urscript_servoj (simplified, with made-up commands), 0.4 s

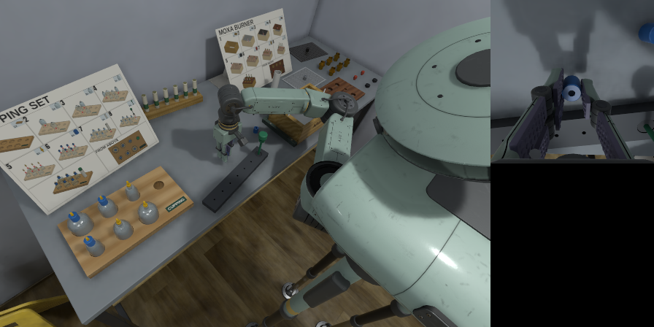R joints 67 94 -80 126 -81 96 -123, 607 -24 865, 0 0 -100, 5 -100 0, 19. Torso joints 618. Base. Camera 164 408 1610, 39 -48 -79, -68 -73 11
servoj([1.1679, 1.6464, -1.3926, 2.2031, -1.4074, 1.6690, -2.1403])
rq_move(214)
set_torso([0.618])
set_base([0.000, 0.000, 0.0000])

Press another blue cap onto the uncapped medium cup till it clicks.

servoj([0.9701, 1.7418, -1.3033, 2.1728, -1.2793, 1.6906, -1.9487])
rq_move(219)
set_base([0.000, 0.000, 0.0001])
